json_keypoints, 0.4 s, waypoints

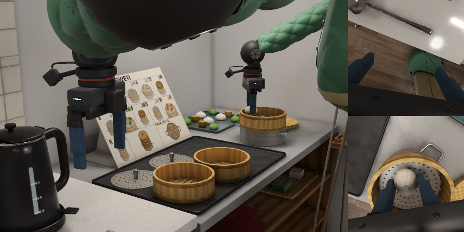R 516 -582 125, 0 0 -100, 52 -86 0, 39. L 481 406 265, 0 0 -100, 0 -100 0, 110. Base. Camera 2 1055 529, 44 -86 -25, -89 -45 -1
{"right": {"points": [516.1, -581.8, 244.6, 500.8, -556.4, 124.6, 531.3, -607.0, 124.6]}, "left": {"points": [481.7, 406.3, 384.9, 481.4, 341.4, 264.8, 481.4, 471.4, 264.9]}, "base": [0.0, 0.0, 0.000]}

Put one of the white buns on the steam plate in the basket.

{"right": {"points": [514.7, -581.0, 209.0, 500.6, -556.7, 88.8, 530.3, -606.2, 89.2]}, "left": {"points": [481.5, 406.4, 385.0, 481.3, 341.4, 264.9, 481.3, 471.4, 265.0]}}
